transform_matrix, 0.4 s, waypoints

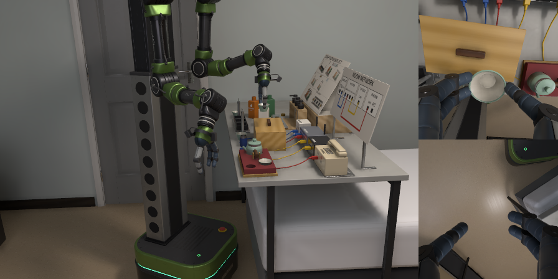R 395 -448 111, 0 0 -100, 4 100 0, 59, tips 0 -39 145, 12 37 146, -12 37 147. L 394 137 211, 0 1 -100, 44 -90 -1, 45, tips 0 32 145, 12 -30 146, -12 -31 147. Base. Camera 1064 -1633 654, -46 83 -31, 88 47 -4
right matrix: -0.999 0.036 -0.001 0.395 0.036 0.999 0.003 -0.448 0.001 0.003 -1.000 0.111; gripper: 0.059; thumb: 0.000 -0.039 0.145; index: 0.012 0.037 0.146; middle: -0.012 0.037 0.147
left matrix: 0.897 0.442 -0.005 0.394 0.442 -0.897 0.012 0.137 0.001 -0.012 -1.000 0.211; gripper: 0.045; thumb: 0.000 0.032 0.145; index: 0.012 -0.030 0.146; middle: -0.012 -0.031 0.147
base: 0.000 0.000 0.000

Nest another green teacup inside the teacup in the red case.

right matrix: -0.999 0.036 0.000 0.395 0.036 0.999 0.003 -0.448 0.000 0.003 -1.000 0.111; thumb: 0.000 -0.038 0.145; middle: -0.012 0.038 0.147
left matrix: 0.991 0.137 0.000 0.461 0.137 -0.991 -0.001 -0.030 0.000 0.001 -1.000 0.211; gripper: 0.031; thumb: 0.000 0.022 0.144; index: 0.012 -0.022 0.145; middle: -0.012 -0.022 0.145
